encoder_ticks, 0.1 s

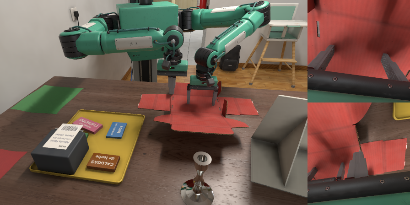R joints 93 19 -87 89 93 -94 93, 596 -17 112, 0 0 -100, -37 -93 0, 0. L joints 103 33 -114 103 97 -71 46, 567 134 15, 1 0 -100, -36 -93 0, 100. Torso joints 458. Base. Camera 1264 -242 504, -82 18 -54, 23 97 -2
3111,2260,1062,3066,3109,973,3101,0,3224,2419,750,3226,3153,1240,2575,100,458,0,0,2048

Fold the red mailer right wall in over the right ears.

3103,2258,1056,3002,3096,979,3039,0,3217,2419,747,3224,3151,1246,2577,100,456,0,0,2048
